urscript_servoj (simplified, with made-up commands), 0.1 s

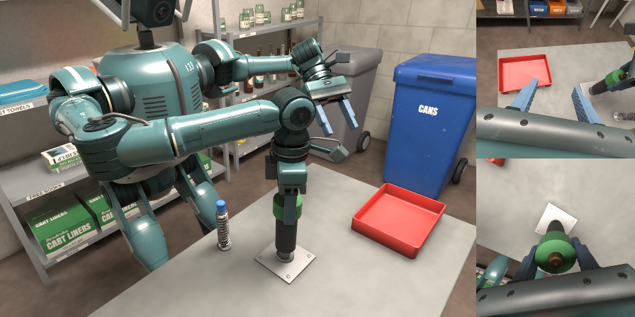R joints 93 13 -85 72 -89 96 -163, 526 -32 145, 0 0 -100, 68 -74 0, 56. L joints 84 61 -67 123 -113 70 40, 508 188 239, 68 -28 -68, -39 -92 -1, 60. Torso joints 328. Base. Camera 805 -431 537, -63 60 -50, 71 70 -4
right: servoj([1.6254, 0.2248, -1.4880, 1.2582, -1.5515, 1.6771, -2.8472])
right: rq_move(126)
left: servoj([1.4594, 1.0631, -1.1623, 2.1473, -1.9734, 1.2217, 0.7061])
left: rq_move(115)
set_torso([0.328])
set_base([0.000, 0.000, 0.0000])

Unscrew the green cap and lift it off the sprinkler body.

right: servoj([1.6276, 0.2306, -1.4823, 1.2660, -1.5474, 1.6775, -2.8426])
right: rq_move(148)
left: servoj([1.4596, 1.0641, -1.1620, 2.1501, -1.9741, 1.2223, 0.7078])
